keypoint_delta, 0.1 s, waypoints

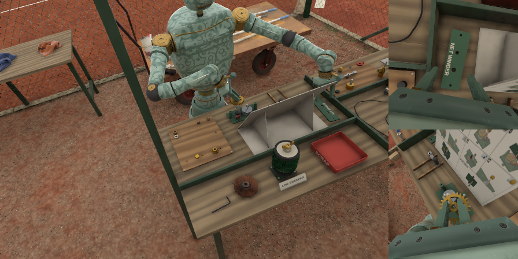R 98 887 1014, 60 80 -3, -5 0 -100, 20. L 565 973 1029, 6 95 -30, -98 0 -22, 71. Base. Camera 1025, -11 73 67, 99 15 0

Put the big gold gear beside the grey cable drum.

R549517518500500487500500507 L500500500499501500499501500 B500500500
